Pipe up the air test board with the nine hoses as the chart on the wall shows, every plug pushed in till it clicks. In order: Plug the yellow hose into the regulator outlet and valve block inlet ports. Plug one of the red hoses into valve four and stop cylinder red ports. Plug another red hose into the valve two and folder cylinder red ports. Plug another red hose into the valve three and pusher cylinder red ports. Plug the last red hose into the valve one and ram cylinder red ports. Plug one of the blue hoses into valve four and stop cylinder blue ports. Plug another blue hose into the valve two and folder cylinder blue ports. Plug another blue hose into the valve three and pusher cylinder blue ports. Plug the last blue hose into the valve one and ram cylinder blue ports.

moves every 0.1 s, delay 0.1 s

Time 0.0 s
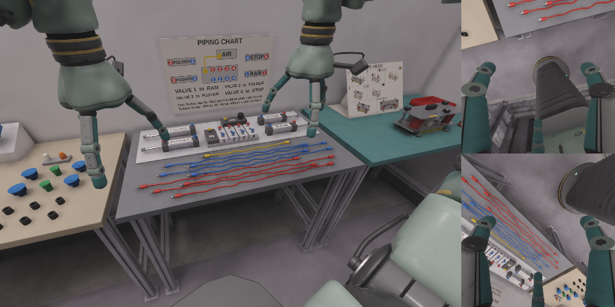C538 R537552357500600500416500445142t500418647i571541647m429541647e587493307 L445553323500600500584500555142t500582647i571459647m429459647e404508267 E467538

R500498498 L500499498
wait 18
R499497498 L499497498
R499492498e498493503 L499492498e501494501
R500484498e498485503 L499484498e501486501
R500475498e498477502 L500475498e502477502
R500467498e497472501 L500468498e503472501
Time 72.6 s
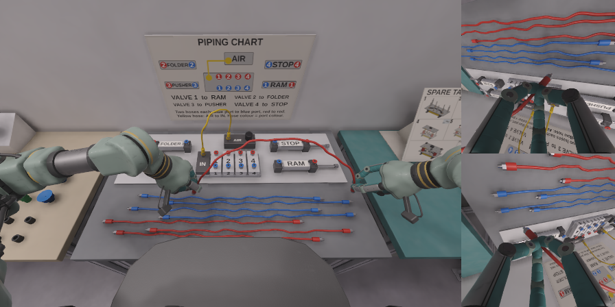C550 R590625325464585538424449541000t500497644i507502648m493502648e641554242 L471625324536590523419543461000t500504643i507499647m493498646e381581297 E500550

R506499509509509521500 L540499509507492480500
R505499511509509520500 L541500510506492480500
R504500513508508519500 L544500513505493482500
R500500518507507515500 L548500517505494485500
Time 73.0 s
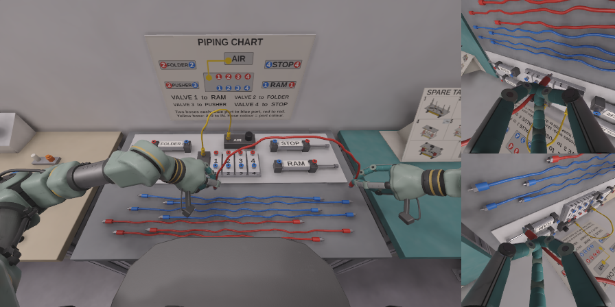C550 R592625329448569551445428542000t500497644i507502648m493502648e641553238 L487625329554577534436564457000t500504643i507499647m493498646e388596295 E500550

R493500524 L552499524
R484500532 L554501530502498495500
R475502540501501501500 L552502537
R471504548 L546505542
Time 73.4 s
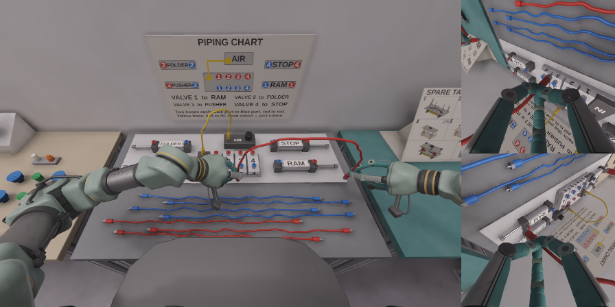C550 R590625338444560557456420541000t500497644i507502648m493502648e640557247 L504625337560569539445572457000t500504643i507499647m493498646e404602302 E500550

R473506555e486516559 L534506545
R479507561 L522508545
R486508564 L511509545
R492509566 L505509545
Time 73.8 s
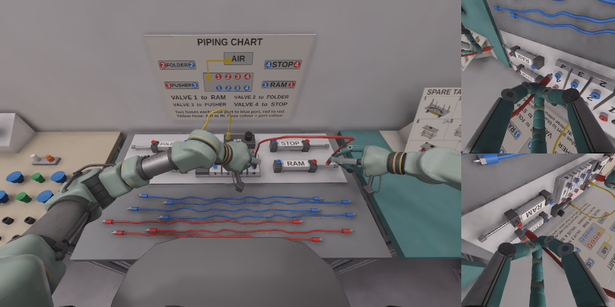C550 R582628353444560557456420541000t500497644i507502648m493502648e637561260 L515627350561569539445572457000t500504643i507499647m493498646e414602306 E500550

R495509566 L501509545
R497508563 L500508543
R498507556 L499508538
R499506546 L499506531
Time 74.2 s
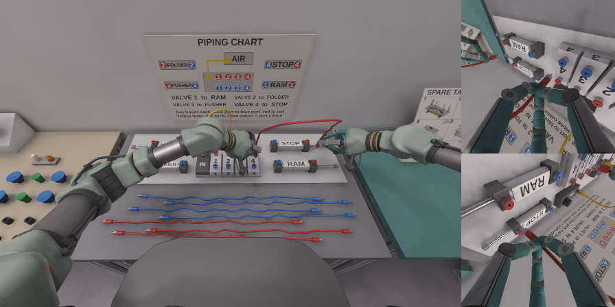C550 R581631375444560557456420541000t500497644i507502648m493502648e628569278 L517631365561569539445572457000t500504643i507499647m493498646e419599309 E500550

R499504534 L498504522
R499502522 L498502514
R499500511 L499500507
hold
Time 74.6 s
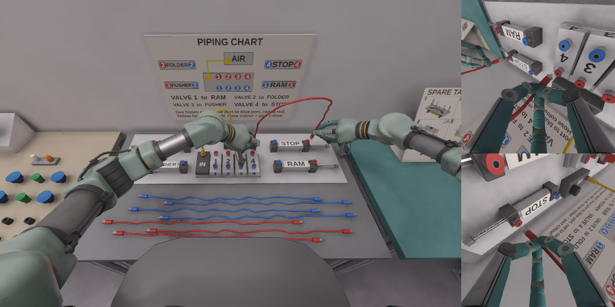C550 R581634389444560557456420541000t500497644i507502648m493502648e619574288 L517634374561569539446572457000t500504643i507499647m493498646e423598311 E500550

hold
hold
hold
R498498499
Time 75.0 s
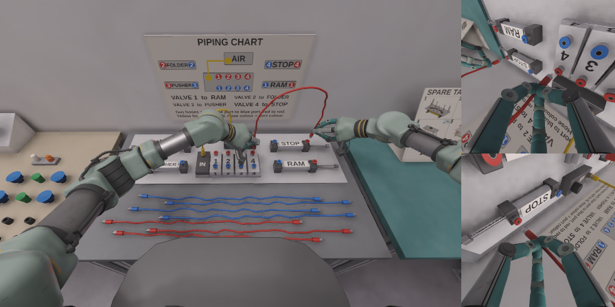C550 R581634390444560557456420541000t500497644i507502648m493502648e618574290 L517634375561569539446572457000t500504643i507499647m493498646e423597311 E500550

hold
R497498499 L498498498
hold
hold
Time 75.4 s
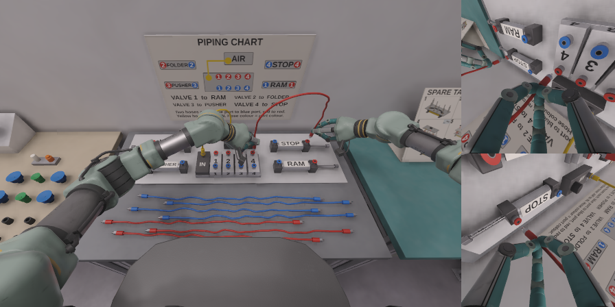C550 R581634390445560557456420541000t500497644i507502648m493502648e618574290 L517634375561569539446572457000t500504643i507499647m493498646e423597311 E500550

hold
hold
hold
hold
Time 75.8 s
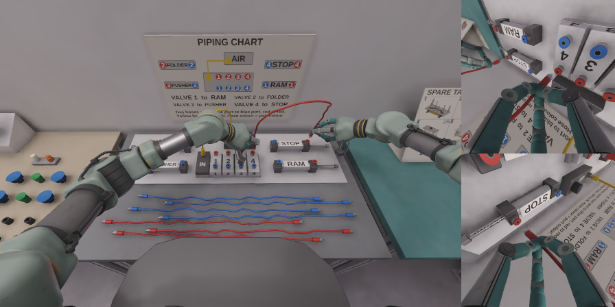C550 R580634391445560557456420541000t500497644i507502648m493502648e618574290 L517634375561569539446572457000t500504643i507499647m493498646e423597311 E500550

hold
hold
hold
hold
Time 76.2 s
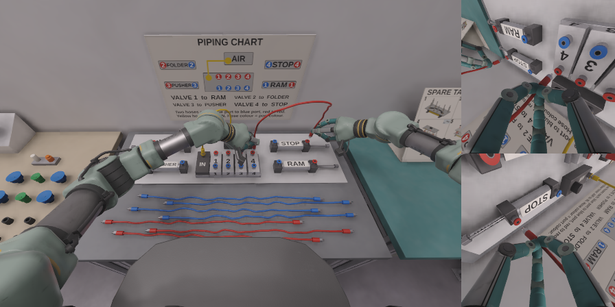C550 R580634391444560557456420541000t500497644i507502648m493502648e618574290 L517634375561569539446572457000t500504643i507499647m493498646e423597311 E500550

hold
hold
R499501496496500501500 L497503499499500501500
R500504495492500502500e491508508 L495506499497500503500
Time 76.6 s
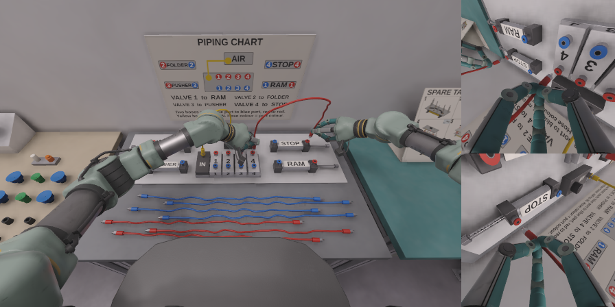C550 R580634390444560557456420541000t500497644i507502648m493502648e618574290 L517634375561569539446572457000t500504643i507499647m493498646e423597311 E500550

R500506499489500503500e484511515 L496508501496501504500
R499506504489500503500e479511519 L499506503496501504500
R498505506492500502500e479510519 L501505504
R497504505e483509514 L502504504
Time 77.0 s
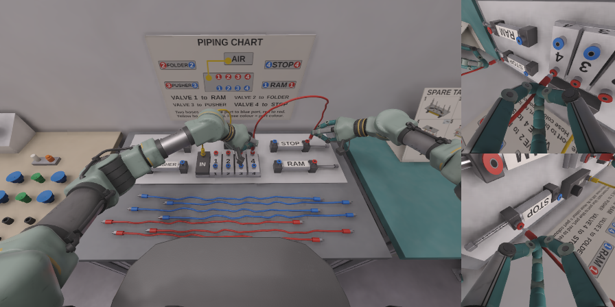C550 R581637391442565550458424550000t500497644i507502648m493502648e614577294 L516636376558573536442568455000t500504643i507499647m493498646e425596313 E500550

R498502503e487508510 L501503502
R498502501 L501502502
R498501501 L500502501
R498502501 L500503501
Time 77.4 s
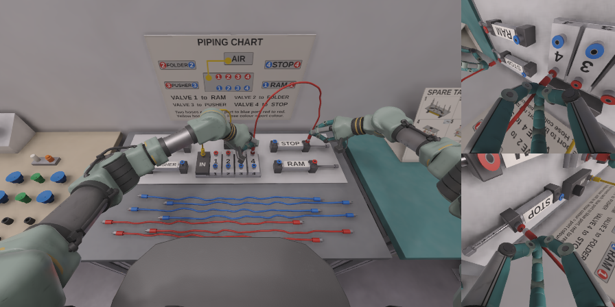C550 R580638392442565548459425552000t500497644i507502648m493502648e612579295 L516638377558574535442567454000t500504643i507499647m493498646e426596313 E500550

R497502501 L500503501
R498503501499500499500 L500504500499500501500
R497502500496499494500 L500503499496500506500
R497501499492499489500 L500502499493500512500i465518467
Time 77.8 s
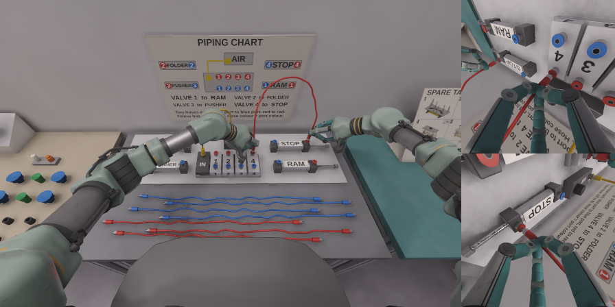C550 R580639393442566548459425552000t500497643i507502648m493503648e610580297 L517639378557574535442567454000t500504643i507498647m493498646e428596313 E500550

R497499499489499485500 L501501499491500517500
R497500499488499483500 L501501499490500519500
R497500499487499482500 L501501498490501519500
R497500499487499482500 L500501498490501519500
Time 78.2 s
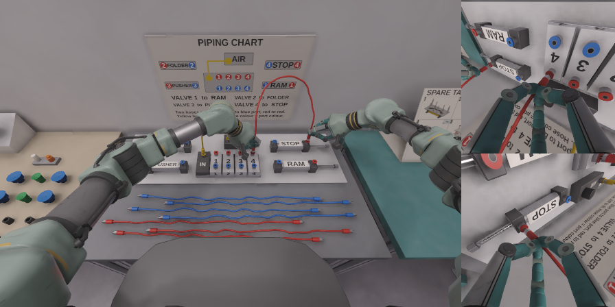C550 R580639394451577541449436558000t500497643i507503648m493503648e608575301 L517639378546584529433554449000t500504643i507498647m493497647e435590318 E500550

R498500498487499482500 L499502498490501519500
R497501498487499482500 L499502498490500519500t500481486
R498501498487499481500 L499503498492500514500
R498502498488499482500
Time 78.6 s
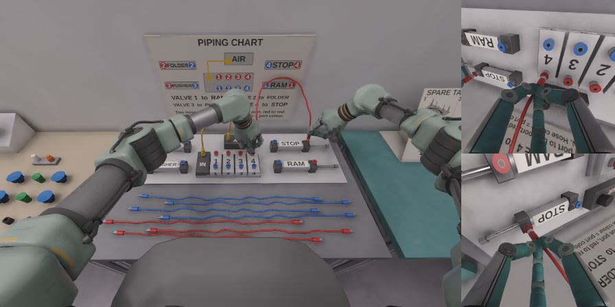C550 R579639394466589529438455565000t500498643i507503648m493504648e602568308 L517639378528594519423534445000t500503642i507497647m493497646e447581321 E500550

R499502498491499487500
R499503497494500492500
R501503497
hold
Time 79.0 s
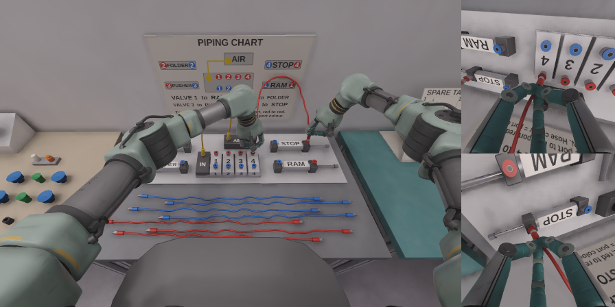C550 R579639393480596519432473568000t500498643i507503648m493504647e594565314 L517639378522596515422527444000t500503642i506497647m493497646e452579321 E500550

hold
hold
hold
L497504499
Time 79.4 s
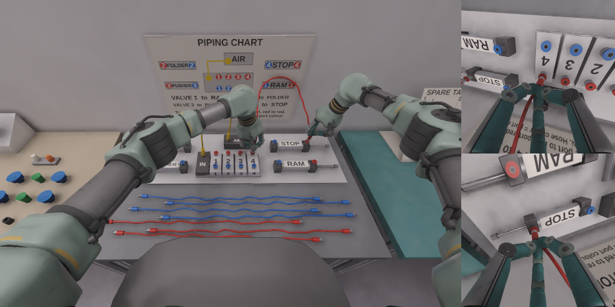C550 R579639393481596518432474568000t500498643i507503648m493503647e593565314 L517639378522596515421527444000t500503642i506497647m493497646e452579322 E500550

L496505499
R497503497 L497508499
R496504498 L497510499
R497507497 L497513498
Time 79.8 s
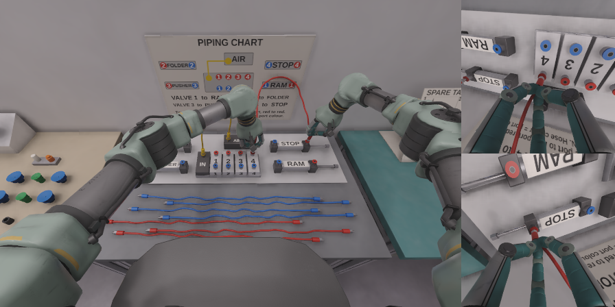C550 R579639393481597518432474569000t500498643i507503648m493503647e593565314 L517640378522596516421527444000t500503642i506497646m493497646e452579321 E500550

R498509498 L496514498
R500511497 L496517498
R500513498 L495518498
R501515498 L497515499t500483488i467518470m533519470
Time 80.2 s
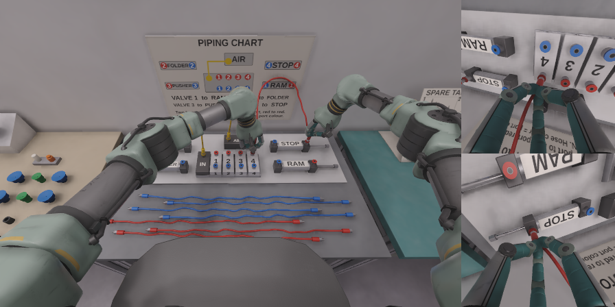C550 R579640394481596518432473568000t500498643i507503648m493504647e592566315 L517642379522596516422527444000t500503642i506497646m493496646e452580322 E500550

R502517497 Lt500482487i466519468m533519468
Lt500485490i469517474m530517474
Lt500488493i473515479m526515479
R503516496t500520485 Lt500492495i478512484m522512484
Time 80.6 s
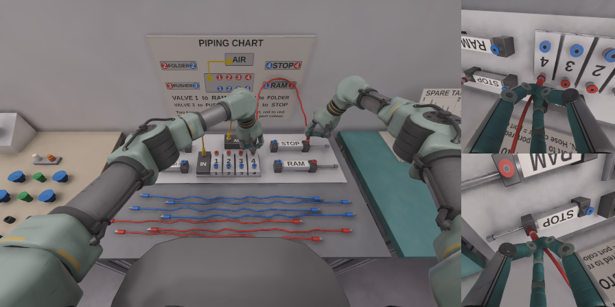C550 R579641395480596520432472568000t500498643i507504648m494504647e592567316 L518642379523596516422528445000t500503642i506497646m493496646e454581322 E500550

hold
Li477513483m523513483
Lt500491494i476513482m523514482
Lt500490494i475514481m524514481
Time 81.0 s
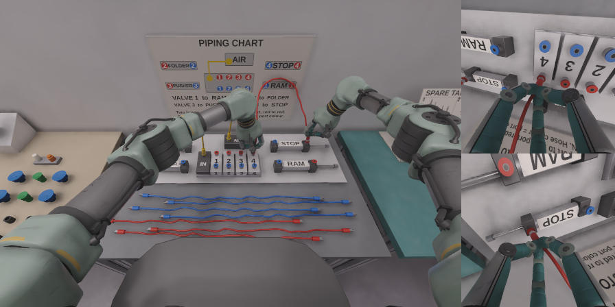C550 R579641396480596520432472568000t500499642i506504648m494505647e592567316 L518642380523596516422528444000t500503642i507497646m494496646e454581322 E500550

Lt500489493i474514480m525515480
R503512495 Lt500488493i473515480m526515480
R503506496 Li472515478m527516478
R504500496 Lt500487492
R504496497 Lt500486491i471516476m528516476
R503496497t500519487i465479467m534480468 Li470516475m529517475
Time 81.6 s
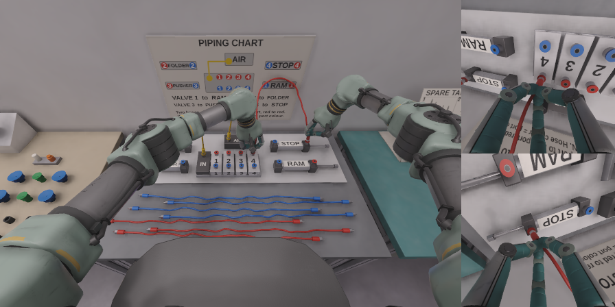C550 R579640395481596519432473568000t500499642i506504648m494504647e592567316 L518642379523596516422528445000t500503642i507497646m494496646e453580322 E500550

Rt500519486i465479466 Lt500485490i469517474m530517474
R501499498t500520486i464479465m535479467 Lt500484489i469517473m531518473
Rt500520485i464478464m535479466 Lt500485491i470516476m529517476
Lt500489494i474514481m525514481
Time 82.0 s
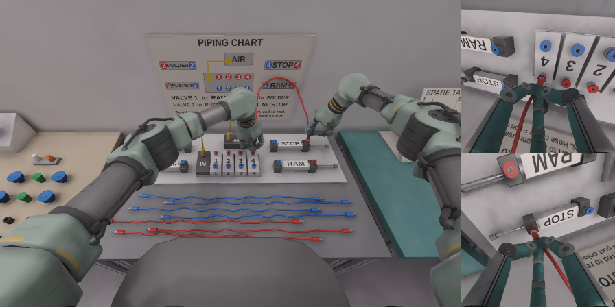C550 R579639394481597518432474568000t500498643i506504648m494504647e593566315 L518642379523596516422528444000t500503642i507497646m494497646e453580322 E500550

Lt500493496i479511486m520512486
Lt500497498i483508490m516509490
Lt500501501i489506494m510506494
Lt500503502i491504496m508504496
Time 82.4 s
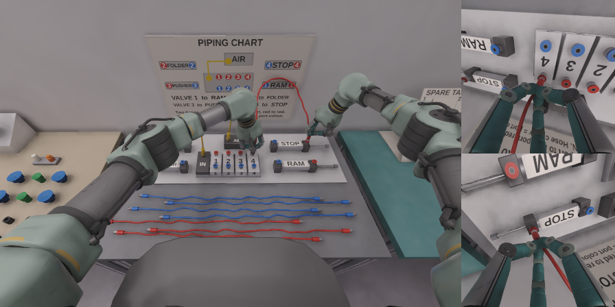C550 R579639394481597518432474568000t500498643i506504648m494504647e593566315 L518642379523596516422528444000t500504643i507497646m493496646e453580321 E500550

R499499499 Lt500502502
R499498499
hold
Rt500519486i465479466m534480468
Rt500514491i470482475m528483476
Rt500509495i477486483m522487484
Rt500507497i480488486m519488487
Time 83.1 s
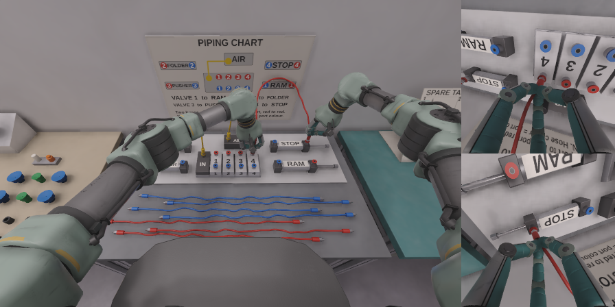C550 R579639394481597518432474568000t500498643i507504648m493504647e593565315 L518642379523596516422528444000t500505643i507497646m493496646e453580321 E500550

R499499499t500507496i479488485
Rt500509494i477487483m522488484
Rt500511493i475486481m525487482
Rt500508495i478488484m521489485
R499499499t500508496i479489485m521489486
R499498499
hold
R499498500
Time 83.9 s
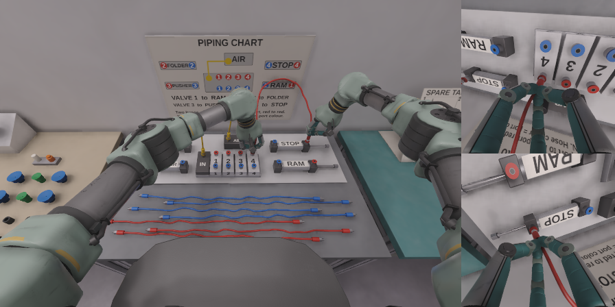C550 R579639394481597518432474568000t500497644i507503648m493503648e593565315 L518642379523596516422528444000t500505643i507497646m493496646e453580321 E500550

hold
hold
hold
hold
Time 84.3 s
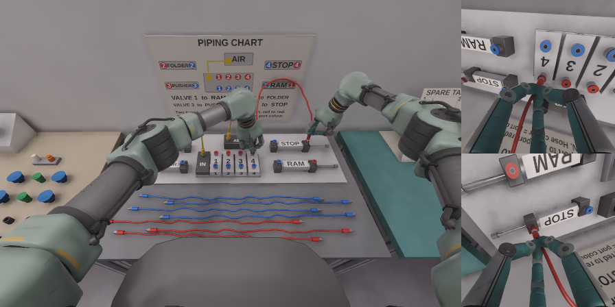C550 R579638394481597518432474569000t500497644i507503648m492503648e593565315 L517642379523596516422528444000t500505643i507497646m493496646e452580321 E500550

hold
R499499499
R500500499
hold
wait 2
